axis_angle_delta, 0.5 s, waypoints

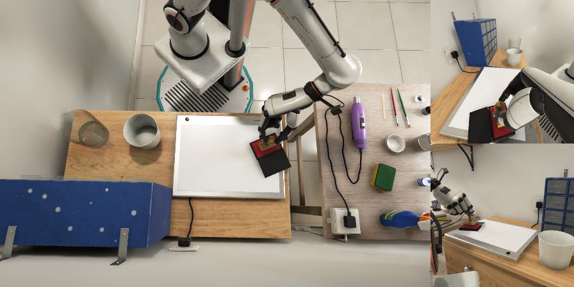R 153 539 119, 46 34 -82, 60 -80 1, 11, tips 21 44 176, 22 89 178, 10 64 89, -15 61 79, -31 59 72. Camera 443 561 944, -16 -17 -97, -72 69 0

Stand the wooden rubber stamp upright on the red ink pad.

position: 0.1 0.0 -0.9; rotation: -0.23 -0.45 -0.86 0.6; gripper: 0.0; thumb: 0.1 1.5 -0.4; index: 0.2 -1.4 -0.4; middle: 0.0 -0.1 0.0; ring: 0.0 0.0 0.0; little: 0.1 -0.1 0.1
